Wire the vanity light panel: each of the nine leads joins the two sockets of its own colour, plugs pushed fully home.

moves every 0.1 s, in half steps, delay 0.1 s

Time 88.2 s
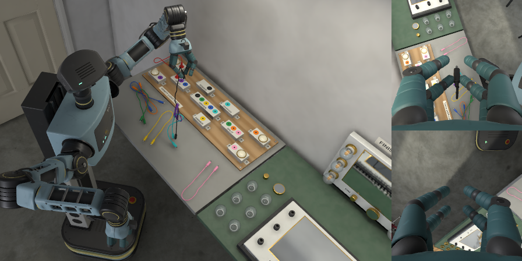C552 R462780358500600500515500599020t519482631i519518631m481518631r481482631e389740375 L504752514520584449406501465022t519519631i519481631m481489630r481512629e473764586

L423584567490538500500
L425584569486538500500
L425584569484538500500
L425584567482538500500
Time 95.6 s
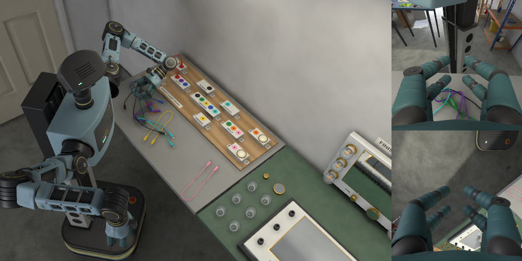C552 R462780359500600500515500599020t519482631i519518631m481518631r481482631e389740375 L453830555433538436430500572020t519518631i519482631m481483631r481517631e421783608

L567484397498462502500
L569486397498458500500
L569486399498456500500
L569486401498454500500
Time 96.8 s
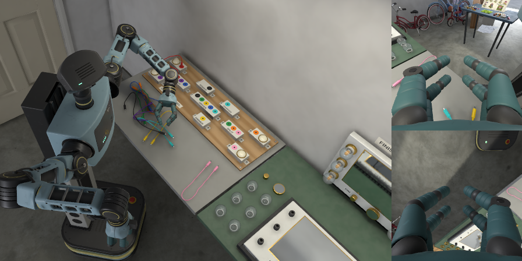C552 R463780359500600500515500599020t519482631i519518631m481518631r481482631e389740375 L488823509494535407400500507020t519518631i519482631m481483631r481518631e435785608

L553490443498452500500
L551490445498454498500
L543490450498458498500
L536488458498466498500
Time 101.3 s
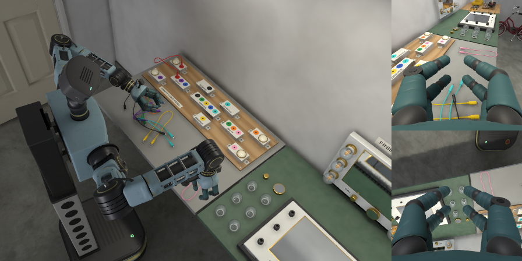C552 R526780401500600500451500587020t519482631i519518631m481518631r481482631e459740369 L477825534584533457454500411020t519518631i519482631m481483631r481518631e362789586

L496550498500490496500
L496554498500488496500
L496556500498488496500
L494560500498486496500
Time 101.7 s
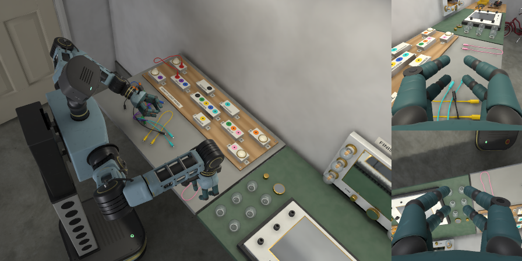C552 R526780401500600500451500587020t519482631i519518631m481518631r481482631e459740369 L477833534586532461459500409020t519518631i519482631m481483631r481518631e363792586

L496566500498486496500
L496580500498482494500
L494590502498480494500
L492590502500480494500e461608432
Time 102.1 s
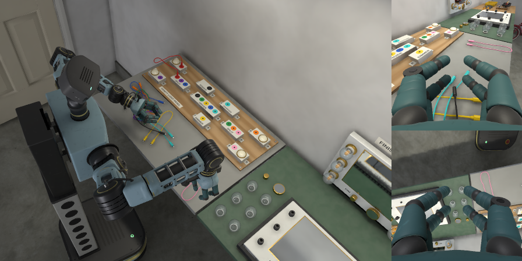C552 R526780401500600500451500587020t519482631i519518631m481518631r481482631e459740369 L477845534590528468467500406020t519518631i519482631m481483631r481518631e361804583

L492576502500484496500e463590430
L492554502500488498500e471564442
L494534500e482538462
L496518500500496500500
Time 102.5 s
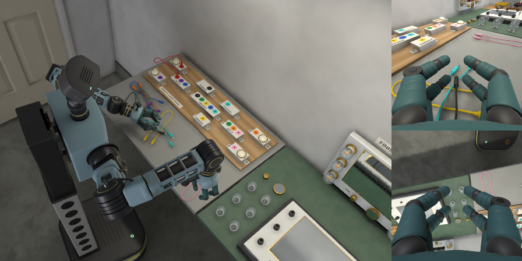C552 R526780401500600500451500587020t519482631i519518631m481518631r481482631e459740369 L476858535594526477476500403020t519518631i519482631m481483631r481518631e355822570

hold
hold
hold
L504502498500500504500t500501500i500499500m500498500r500502500
L510508496502500508500
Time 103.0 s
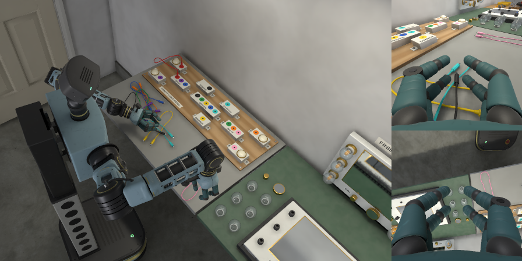C552 R526780401500600500451500587020t519482631i519518631m481518631r481482631e459740369 L476859535594526477477500403020t519518631i519482631m481483631r481518631e355823569

L518514494502502512500
L520520494504502514500
L522522496504502516500
L522524496504502516500
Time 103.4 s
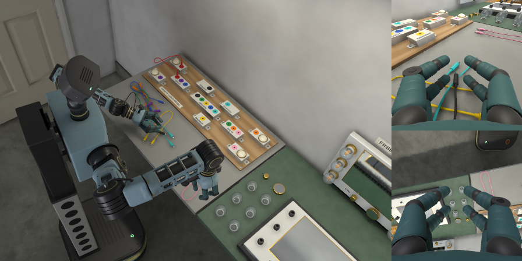C552 R526780401500600500451500587020t519482631i519518631m481518631r481482631e459740369 L479862534592532477476500403022t519519631i519481631m481481631r481519631e362821575

L520528496504504516500
L518532494504504514500
L512528494
L506522498
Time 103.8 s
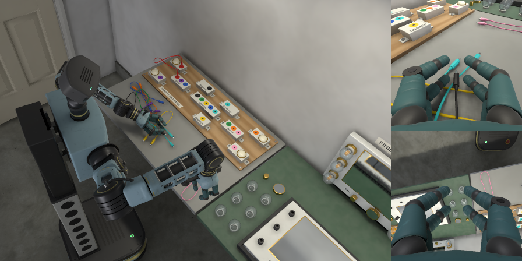C552 R526780401500600500451500587020t519482631i519518631m481518631r481482631e459740369 L483866533589540477474500403022t519519631i519481631m481481631r481519631e368821578

hold
hold
L498500500
hold
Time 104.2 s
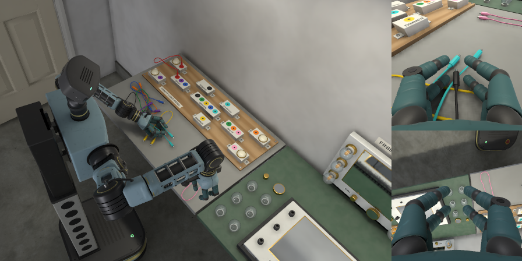C552 R526780401500600500451500587020t519482631i519518631m481518631r481482631e459740369 L484869533588542476474500403022t519519631i519481631m481481631r481519631e370822578

hold
L498500500
L498502500
hold
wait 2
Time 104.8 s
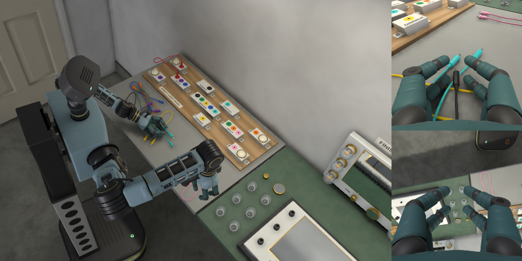C552 R526780401500600500451500587020t519482631i519518631m481518631r481482631e459740369 L484870533588542476474500403022t519519631i519481631m481481631r481519631e370822577

Lm500508500r500492500
Lm500517494r500483494
Lm500518493r500483494
Lm500517492r500483492
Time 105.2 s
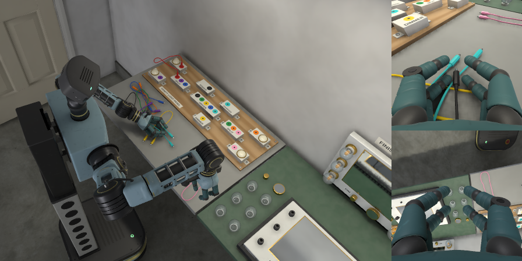C552 R526780401500600500451500587020t519482631i519518631m481518631r481482631e459740369 L484870533588542476474500403022t519519631i519481631m481486631r481514630e370822577

Lm500517492r500483492
hold
hold
hold
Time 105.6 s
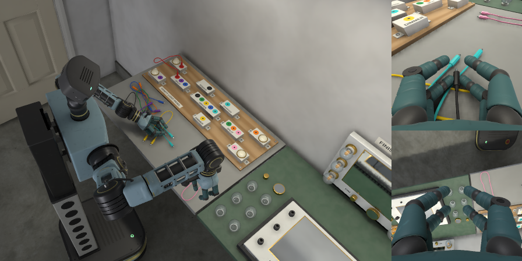C552 R526780401500600500451500587020t519482631i519518631m481518631r481482631e459740369 L484870533588542476474500403022t519519631i519481631m481488630r481511629e370822577

hold
hold
L496490500
L494478500500502500500
L492456502500506500500
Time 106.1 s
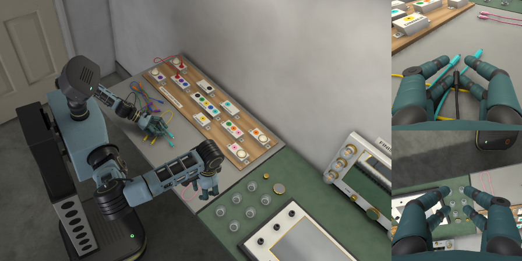C552 R526780401500600500451500587020t519482631i519518631m481518631r481482631e459740369 L483869533588542476474500403022t519519631i519481631m481488630r481511629e370821578

L490436504500510500500
L488410510500514500500
L488390514500516498500
L490378520498518496500
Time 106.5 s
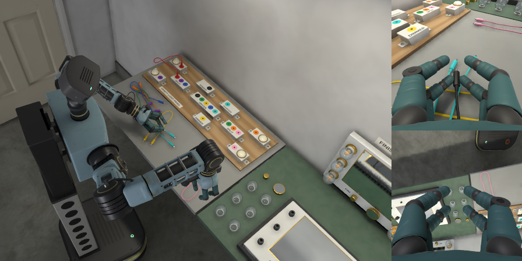C552 R526780401500600500451500587020t519482631i519518631m481518631r481482631e459740369 L482857533586542471468500405022t519519631i519481631m481488630r481511629e370809584

L490376522498518494500
L492386524496516492500
L496400522496514492500
L498408522496512492500
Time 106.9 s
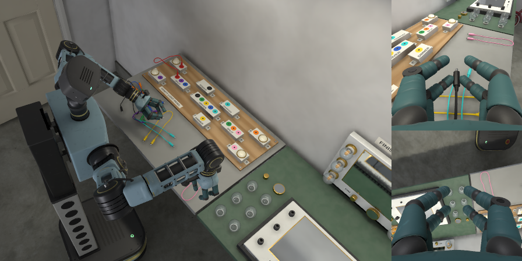C552 R526780401500600500451500587020t519482631i519518631m481518631r481482631e459740369 L480837537584539462459500409022t519519631i519481631m481488630r481511629e367793587

L500406522496512494500
L500396522496512494500
L500384518496516494500
L500374514498518494500
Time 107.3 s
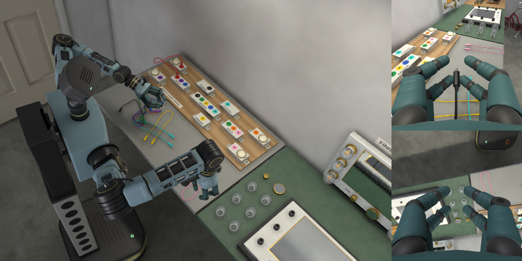C552 R526780401500600500451500587020t519482631i519518631m481518631r481482631e459740369 L481823541583537457454500411022t519519631i519481631m481488630r481511629e363788587

L500368510498518498500
L502366506500518500500
L502366502502518504500
Re500500500 L504366496504518506500e544474513
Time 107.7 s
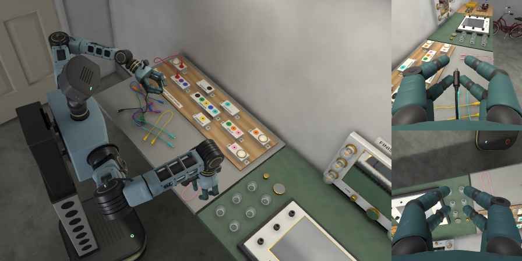C552 R526780401500600500451500587020t519482631i519518631m481518631r481482631e459740369 L481801543578535449445500417022t519519631i519481631m481488630r481511629e363785586

L504366492506516508500
L506366488508516508500
L506368486508516510500
L506368486508516510500
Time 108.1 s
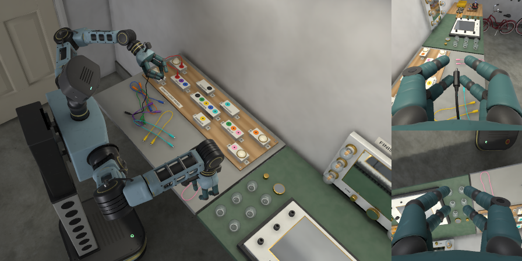C552 R526780402500600500451500587020t519482631i519518631m481518631r481482631e459740369 L482778542571541442437500423022t519519631i519481631m481488630r481511629e372780589

L506368486510516510500e586442499
L506368484510516510500e588432489
L506372484510516510500e586428481
L504380484510514508500e582428473
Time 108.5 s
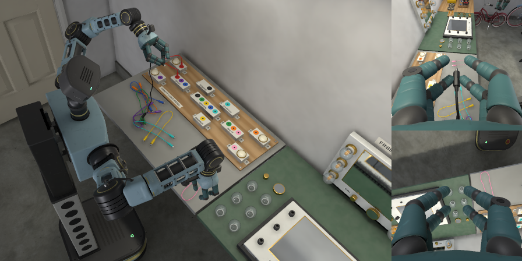C552 R526780402500600500451500587020t519482631i519518631m481518631r481482631e459740369 L483753539560550438428500430022t519519631i519481631m481488630r481511629e390767588

L504394486510512506500e570434469
L502414488508510506500e558442467
L500436490506508504500
L498456494
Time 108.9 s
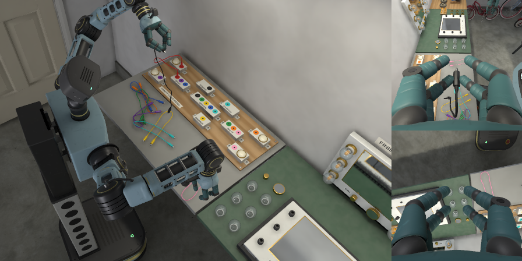C552 R526780401500600500451500587020t519482631i519518631m481518631r481482631e459740369 L484737537554555436424500435022t519519631i519481631m481488630r481511629e399759584

L498476498502502500500
L498488500
hold
hold
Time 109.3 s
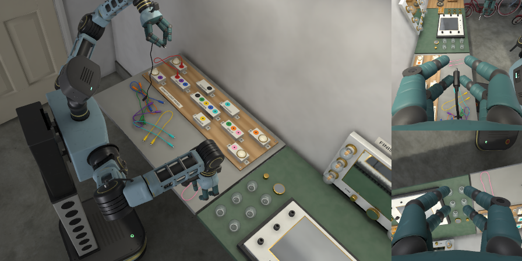C552 R526780401500600500451500587020t519482631i519518631m481518631r481482631e459740369 L484732537552557436422500437022t519519631i519481631m481488630r481511629e403755582

hold
hold
hold
L496500500
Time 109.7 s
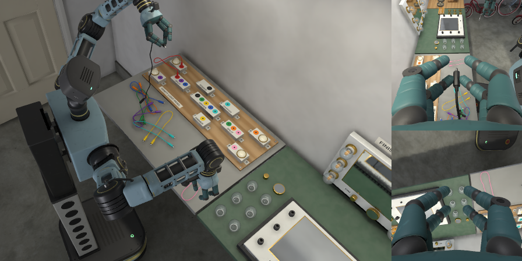C552 R526780401500600500451500587020t519482631i519518631m481518631r481482631e459740369 L484731537552557436422500437022t519519631i519481631m481488630r481511629e403755582

L494500500
hold
hold
hold
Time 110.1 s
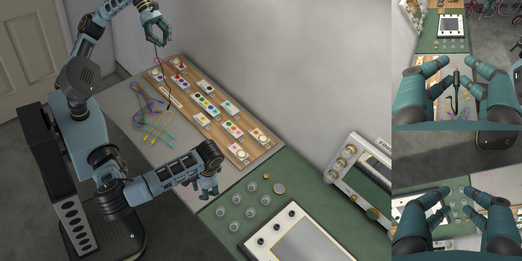C552 R526780401500600500451500587020t519482631i519518631m481518631r481482631e459740369 L484731537552557436422500437022t519519631i519481631m481488630r481511629e403755582

hold
hold
hold
hold
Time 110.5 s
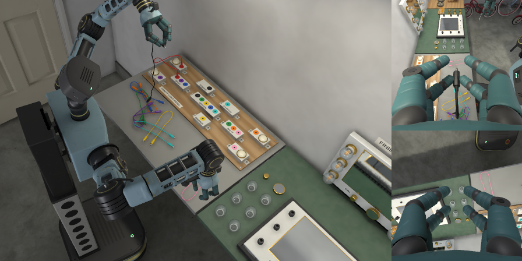C552 R526780401500600500451500587020t519482631i519518631m481518631r481482631e459740369 L484731537552557436422500437022t519519631i519481631m481488630r481511629e403755582

hold
hold
hold
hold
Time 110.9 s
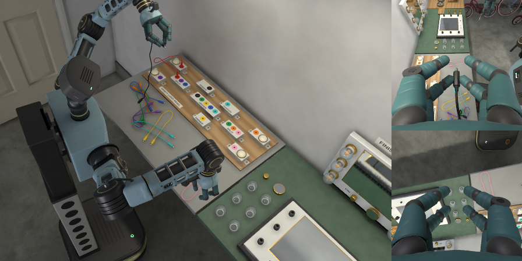C552 R526780401500600500451500587020t519482631i519518631m481518631r481482631e459740369 L484731537552557436422500437022t519519631i519481631m481488630r481511629e403755582

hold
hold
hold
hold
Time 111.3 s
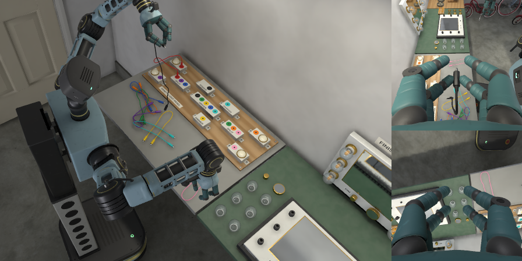C552 R526780401500600500451500587020t519482631i519518631m481518631r481482631e459740369 L484731537552557436422500437022t519519631i519481631m481488630r481511629e403755582

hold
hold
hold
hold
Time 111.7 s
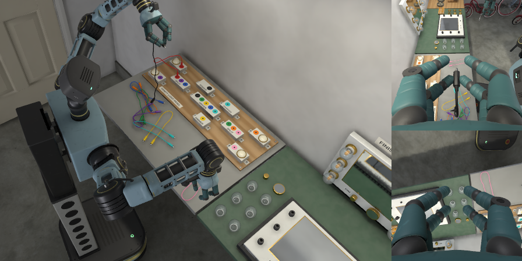C552 R526780401500600500451500587020t519482631i519518631m481518631r481482631e459740369 L484731537552557436422500437022t519519631i519481631m481488630r481511629e403755582

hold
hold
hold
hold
